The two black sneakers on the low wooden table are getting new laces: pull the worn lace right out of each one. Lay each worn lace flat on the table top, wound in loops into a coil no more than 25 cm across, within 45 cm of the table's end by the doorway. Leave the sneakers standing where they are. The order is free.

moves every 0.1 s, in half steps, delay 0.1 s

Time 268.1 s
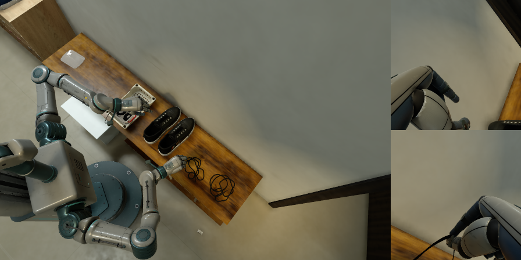C570 R496824326557575534564434539000t516545623i517557621m507537576r492529564l483531556e460753230 L452778376550587506414550489013t515475622i515430623m506464587r492469578l482467570e331760414

R547570434495500505500e490526463
R560572449495500505500e496526484
R564574473497500507500e507528513
R558570495497500507500e513532532
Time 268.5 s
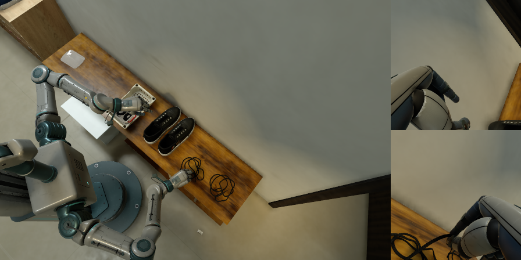C570 R505840311553578532567438541000t516545623i517557621m507537576r492529564l483531556e458759222 L452778376550587506414550489013t515475622i515430623m506464587r492469578l482467570e331760414

R541560511497500505500
R524546515497500503500
R511524512
hold
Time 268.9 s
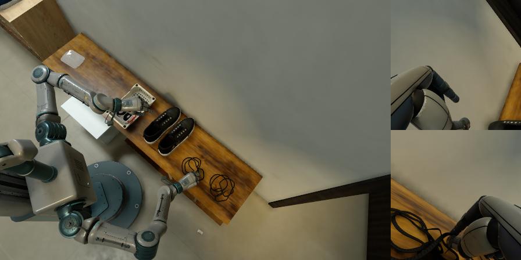C570 R514853312550581531569441543000t516545623i517557621m507537576r492529564l483531556e461765229 L452778376550587506414550489013t515475622i515430623m506464587r492469578l482467570e331760414

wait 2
Rt501515493m500499499
R500500500t500507496i500493498m500499500r500500503l500500502
R500502500t500493499i499503501m500499503r500501506l500500508
Rt499483500i498510502m500500509r499502512l500501511
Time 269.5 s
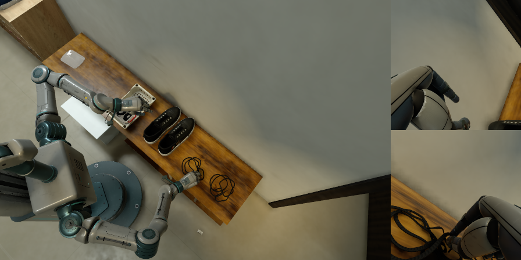C570 R515854312550581530569441543000t515544623i517557621m506536576r492529566l483531558e461766230 L452778376550587506414550489013t515475622i515430623m506464587r492469578l482467570e331760414

Rt499483500i498512502m500500507l500500506
Rt499489500i499507501m500501506r499501507l500500503
Rm500500504r500501503l500501502
Rl500501505
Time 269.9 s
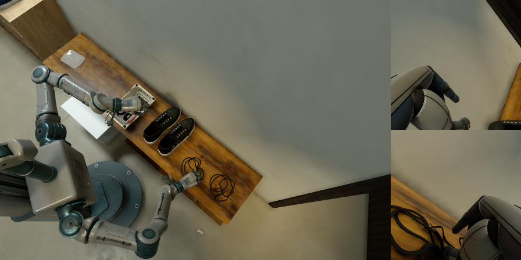C570 R515854312550581530569441543008t515528622i515567623m506536584r491531577l482531566e461766230 L452778376550587506414550489013t515475622i515430623m506464587r492469578l482467570e331760414

Rm500500501
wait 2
R500502500
hold
R500504500
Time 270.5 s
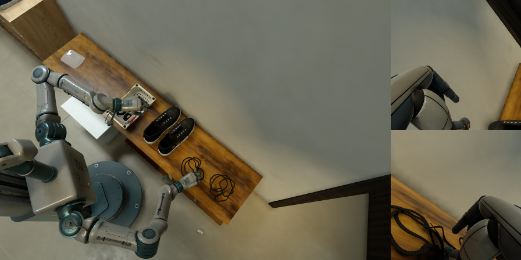C570 R515854312550581530569441543009t514527622i515567623m506536587r491532579l482532570e461766230 L452778376550587506414550489013t515475622i515430623m506464587r492469578l482467570e331760414

R500504500
R500504500
R500504500
R500500498t501500500
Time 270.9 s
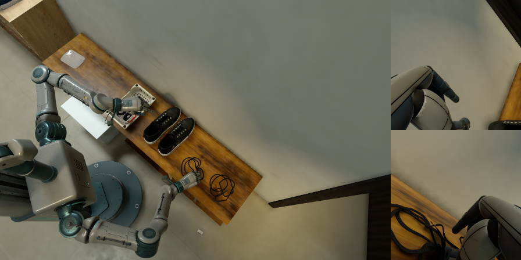C570 R515855312550581530569441543009t514528622i515567623m506536587r491532579l482532570e461767231 L452778376550587506414550489013t515475622i515430623m506464587r492469578l482467570e331760414

R500492498
R497478497
R495464495
R494452493
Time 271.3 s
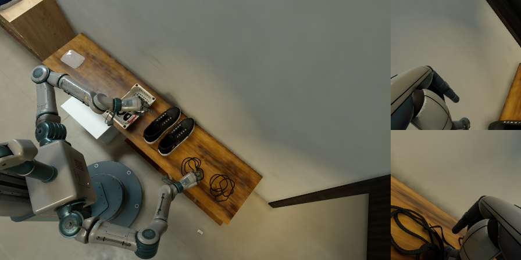C570 R514853312550581530569441543009t515528622i515567623m506536587r491532579l482532570e461765229 L452778376550587506414550489013t515475622i515430623m506464587r492469578l482467570e331760414

R495446489500502500500
R499446476500504502500e482472455
R503452458500508502500
R509458441500512500500
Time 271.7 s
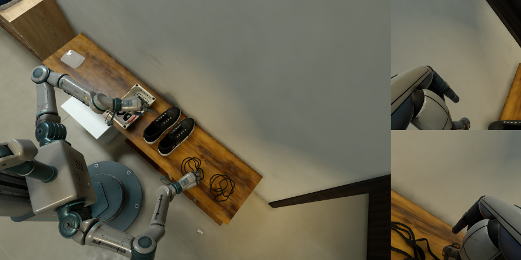C570 R513842309550581530570441541009t515528622i515567623m506536587r491532579l482532570e458758222 L452778376550587506414550489013t515475622i515430623m506464587r492469578l482467570e331761414

R514460427500514500500
R513466423500514500500
R513470429500514500500
R511478448500510500500
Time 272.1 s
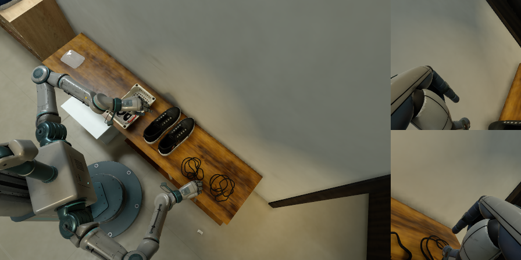C570 R516834296553581525573442535009t515528622i515567623m506536587r491532579l482532570e451755209 L452778376550587506414550489013t515475622i515430623m506464587r492469578l482467570e331761414

R507486468500506500500
R502494483
R501500494500502500500
hold
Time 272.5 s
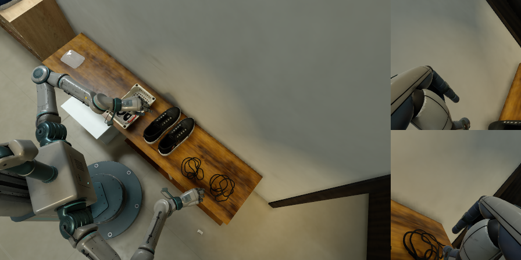C570 R517830285554581522575442530009t515528622i515567623m506536587r491532579l482532570e445755202 L452778376550587506414550489013t515475622i515430623m506464587r492469578l482467570e331761414

hold
Ri500501500
Rt514505500i500510500m499503507r500500501
Rt537522494i502539495m498525528r498507515l499502506
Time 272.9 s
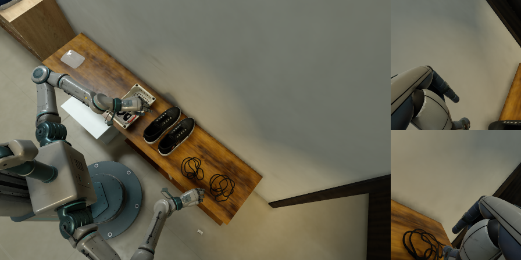C570 R517830285554581522575441530009t516528622i515568623m506536587r491532579l482532570e446755202 L452778376550587506414550489013t515475622i515430623m506464587r492469578l482467570e331761414

Rt548541479i504560480m497572533r493546538l491520526
Rt535554464i510556471m499596509r493584529l480557529
Rt502556458i509534475m500582482r494591499l480573510
Ri507514486r497564477l486563486
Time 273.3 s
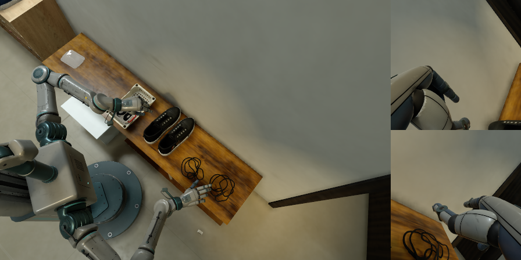C570 R517830285554581522575441530034t568566603i520626606m503605623r486576617l473555598e446755202 L452778376550587506414550489013t515475622i515430623m506464587r492469578l482467570e331761414

Rt492516486i503504495m501515487l496531484
Rt494505496m500506494r499510490l500513488
R502500500t497502500m500503497r500503496
R510508500498498500500t496501501l500504496
